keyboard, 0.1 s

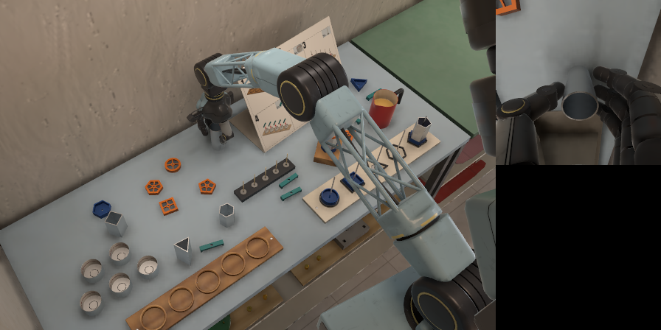R -98 1279 1045, 0 100 0, -59 0 81, 42, tips 0 -32 175, 30 30 178, 0 33 178, -30 30 178. Base. Camera 1349, 0 81 58, 100 0 0

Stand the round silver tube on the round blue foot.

> x15 index 0 -1 0 middle 0 -1 0
